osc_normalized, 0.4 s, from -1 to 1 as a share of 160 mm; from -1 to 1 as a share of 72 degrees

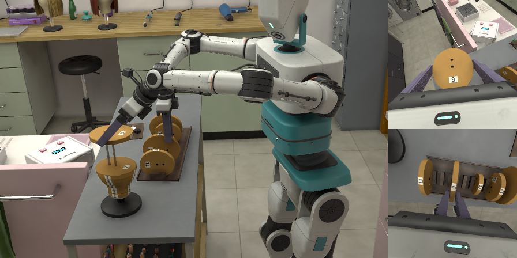R 475 -147 118, 0 0 -100, -33 -94 0, 20. L 687 67 278, 60 -32 -73, -51 -86 -4, 125. Base. Camera 725 1530 994, -18 -88 -45, -97 23 -6

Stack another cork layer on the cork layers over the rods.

[-0.001, -0.001, -0.012, -0.003, 0.000, 0.001, 1.00, -0.002, -0.002, -0.046, 0.000, 0.000, 0.000, -0.75, 0.000, 0.000, 0.000]
